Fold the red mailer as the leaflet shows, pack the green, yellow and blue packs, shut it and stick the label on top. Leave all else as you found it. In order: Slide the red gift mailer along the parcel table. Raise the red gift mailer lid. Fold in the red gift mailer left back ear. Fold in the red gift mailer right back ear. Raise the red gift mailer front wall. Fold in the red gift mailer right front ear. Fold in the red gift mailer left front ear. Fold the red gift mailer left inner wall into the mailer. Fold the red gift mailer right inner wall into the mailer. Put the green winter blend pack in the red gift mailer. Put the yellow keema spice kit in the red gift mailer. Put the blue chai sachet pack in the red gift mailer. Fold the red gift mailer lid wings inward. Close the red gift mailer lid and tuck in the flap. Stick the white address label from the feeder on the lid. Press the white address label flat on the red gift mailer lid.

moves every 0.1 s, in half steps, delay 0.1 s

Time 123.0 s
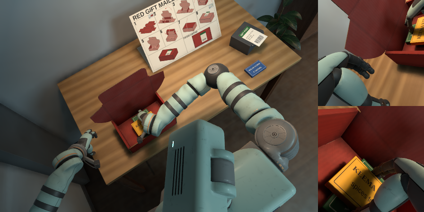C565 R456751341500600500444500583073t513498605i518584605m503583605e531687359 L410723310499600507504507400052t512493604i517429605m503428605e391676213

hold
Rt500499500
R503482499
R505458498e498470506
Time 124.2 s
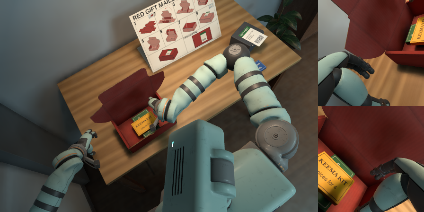C565 R478731350500600500444500583080t513493604i518586605m503586605e555671368 L410723311499600507504507400052t512493604i517429605m503428605e391676213

R595496548
R595496548
R595496548500502500500
R595496550
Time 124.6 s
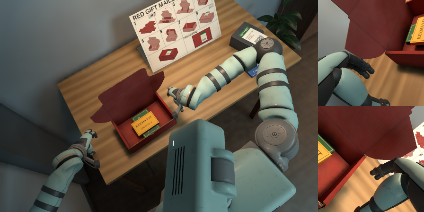C565 R499730361500600500445500583080t513493604i518586605m503586605e581668367 L410723310499600507504508400052t512493604i517429605m503428605e391676213

R593496550
R593496548e596462457
R593496548
R591494549
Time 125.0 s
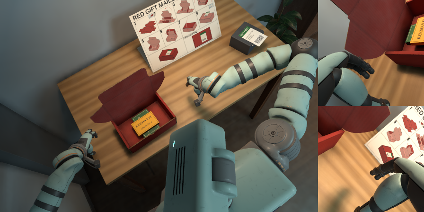C565 R517730371500600500445500583080t513493604i518586605m503586605e604661357 L410723311499600507504507400052t512493604i517429605m503428605e391676213

R593496550
R593496550500502500500
R591496549
R592496547
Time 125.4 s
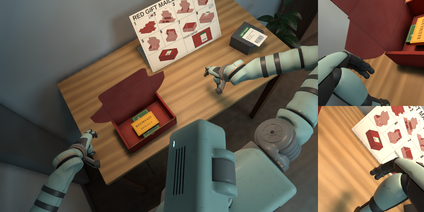C565 R540730383499600500445500584080t513493604i518586605m503586605e617653344 L410723311499600507504507400052t512493604i517429605m503428605e391676213

R593496548501502498500
R593494548
R591494549
R591496549
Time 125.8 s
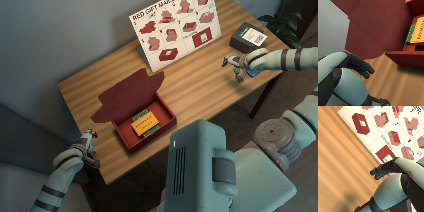C565 R558729393500600500446500584080t513493604i518586605m503586605e623648335 L410723311499600507504507400052t512493604i517429605m503428605e391676213

R592496547
R592496547
R592500547
R588514546
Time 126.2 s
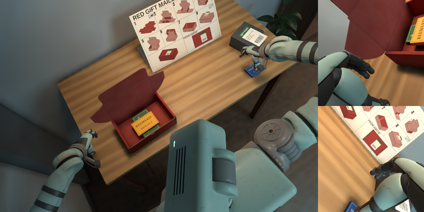C565 R578729403500600500446500584080t513493604i518586605m503586605e625647332 L410723311499600507504507400052t512493604i517429605m503428605e391676213

R566534534
R535558516
R513556505501502498500
R503526499
